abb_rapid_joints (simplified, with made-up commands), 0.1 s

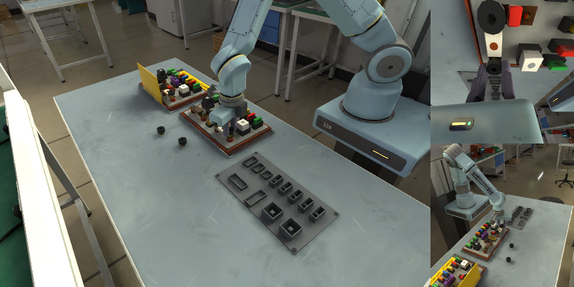R joints 49 41 38 113 -52 46 -103, 494 -172 64, 0 0 -100, -96 -26 0, 25. Torso joints 491. Base. Camera 871 320 533, -41 -64 -65, -81 58 -6
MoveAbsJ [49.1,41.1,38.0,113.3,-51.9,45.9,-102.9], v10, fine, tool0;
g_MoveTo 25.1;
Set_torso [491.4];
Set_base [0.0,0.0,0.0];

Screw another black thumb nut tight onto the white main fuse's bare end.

MoveAbsJ [45.1,39.3,33.2,113.7,-46.6,43.5,-78.6], v200, fine, tool0;
g_MoveTo 0.3;
Set_torso [490.0];
Set_base [0.0,0.2,0.0];
